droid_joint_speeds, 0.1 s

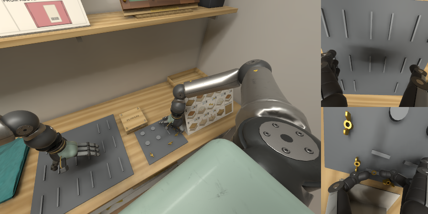R joints 82 66 -112 115 -64 -15 117, 400 -342 16, 0 1 -100, 95 33 0, 20, tips 0 -20 129, 23 102 130, 0 18 130, -23 102 129. L joints 100 36 -116 108 -68 1 64, 491 184 106, 0 1 -100, 12 99 1, 126, tips 0 92 134, 23 -90 136, 0 -90 136, -23 -90 137. Torso joints 772. Base. Head -34 49. Camera 120 -45 696, 55 -37 -75, -56 -83 0

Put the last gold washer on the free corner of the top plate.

[0.00, 0.00, 0.00, 0.00, 0.00, 0.00, 0.00, 0.89, 0.000, 0.018, -0.001, 0.000, 0.000, 0.000, 0.000, -0.034, -0.003, 0.000, 0.000, 0.000, 0.00, 0.00, 0.00, 0.00, 0.00, 0.00, 0.00, 0.00, 0.000, 0.000, 0.000, 0.000, 0.000, 0.000, 0.000, 0.000, 0.000, 0.000, 0.000, 0.000, 0.000, 0.000, 0.000, 0.00, 0.00, 0.00]
